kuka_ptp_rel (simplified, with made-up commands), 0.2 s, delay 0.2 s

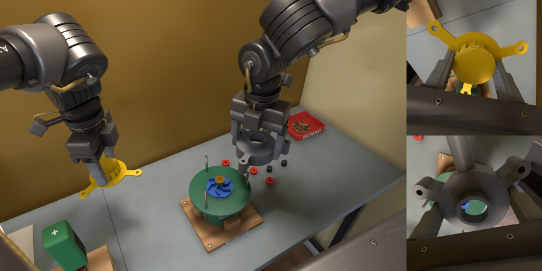R joints 132 7 -104 110 -67 36 71, 422 -38 1031, 0 0 -100, -83 -56 1, 87. L joints 136 30 -130 103 -68 35 40, 516 282 1020, 0 0 -100, 90 -44 0, 55. Torso joints 626. Camera 70 231 1432, 71 -29 -65, -41 -91 -4

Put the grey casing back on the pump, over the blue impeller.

R: PTP_REL {A1 -1.88, A2 -3.81, A3 -0.92, A4 -3.66, A5 0.49, A6 -1.20, A7 -0.52}
R: GRIP(77.3)
L: PTP_REL {A1 0.04, A2 -0.19, A3 0.04, A4 -0.15, A5 -0.07, A6 0.14, A7 0.00}
L: GRIP(45.4)
